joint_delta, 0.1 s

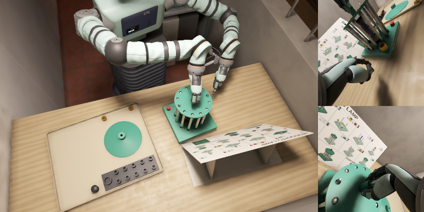R joints 119 25 -87 75 115 -119 146, 580 16 219, 1 -3 -100, 83 -56 2, 20, tips 13 22 105, 20 54 105, 6 54 106. L joints 39 59 -22 114 88 -82 29, 509 223 63, 0 0 -100, -77 64 0, 0, tips 28 -66 80, 24 -93 102, 4 -34 54. Torso joints 190. Base. Camera 905 -325 1000, -41 22 -89, 49 87 -1

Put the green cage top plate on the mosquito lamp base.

R504502501499505497498502t500499500i500502500m500502500 Lt500500500i500500500m500500500 B500500500
